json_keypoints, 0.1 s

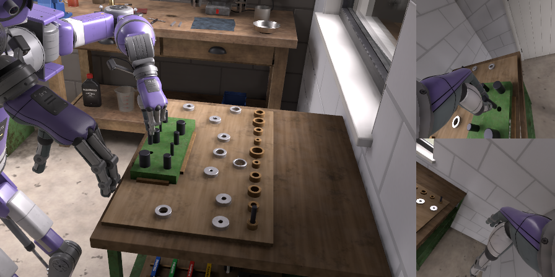R 457 -338 325, 0 0 -100, 100 0 0, 96, tips 15 -12 123, 21 106 124, 4 106 125, -13 107 122. L 389 158 117, 0 -1 -100, -65 76 -1, 1, tips 15 -36 124, 16 -59 125, 7 -45 63, -10 -43 56. Base. Camera 742 -783 690, -17 84 -51, 97 22 4
{"right": {"points": [457.1, -337.6, 445.3, 399.2, -337.5, 325.3, 515.2, -337.6, 325.3], "thumb": [14.9, -12.0, 123.1], "index": [21.1, 105.6, 124.2], "middle": [3.9, 106.3, 125.3], "ring": [-12.6, 106.7, 121.6]}, "left": {"points": [388.4, 159.0, 236.9, 382.0, 166.1, 116.8, 395.7, 150.0, 117.0], "thumb": [15.2, -35.8, 124.2], "index": [15.6, -59.3, 125.3], "middle": [6.8, -44.7, 62.9], "ring": [-10.2, -42.8, 55.6]}, "base": [0.0, 0.0, 0.000]}

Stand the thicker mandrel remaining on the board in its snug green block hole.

{"right": {"points": [457.0, -337.4, 445.3, 399.1, -337.3, 325.3, 515.1, -337.3, 325.4]}, "left": {"points": [387.8, 160.8, 215.6, 382.2, 165.6, 95.4, 395.3, 150.2, 95.9], "thumb": [17.0, -50.1, 119.2], "index": [17.8, -45.5, 120.2], "middle": [6.7, -44.8, 63.0], "ring": [-10.1, -42.0, 56.1]}}
